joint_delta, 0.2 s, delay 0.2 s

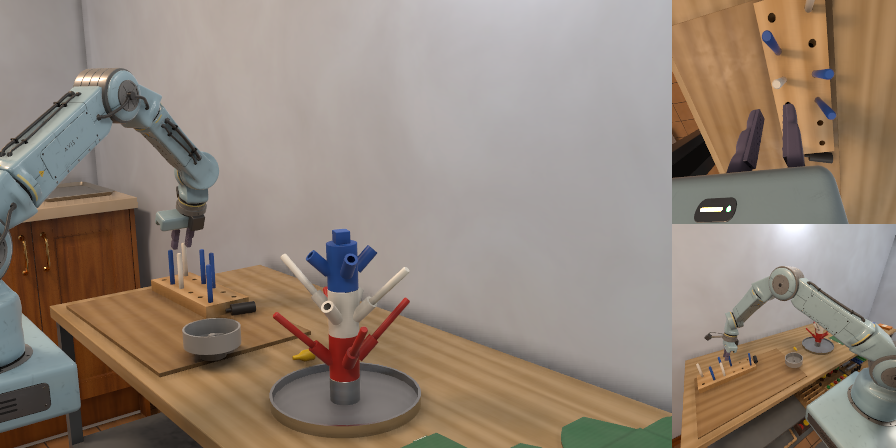R joints -30 53 1 75 17 50 85, 598 395 157, -1 41 -91, 100 2 0, 23. Torso joints 582. Base. Camera -105 -1153 521, 58 79 -20, 80 -60 -3

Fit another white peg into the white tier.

R482555504460522470517500 B500500500
